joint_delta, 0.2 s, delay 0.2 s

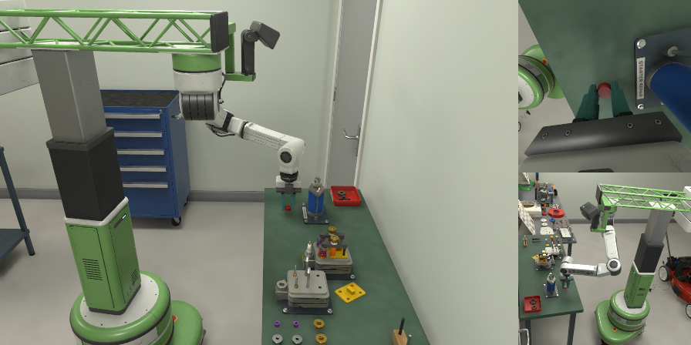R joints -101 65 112 112 -59 -81 64, 595 200 35, 0 0 -100, 99 14 0, 25. Torso joints 556. Base. Camera 694 -1088 807, -15 89 -44, 99 17 0

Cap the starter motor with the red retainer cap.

R534558400551407424467475
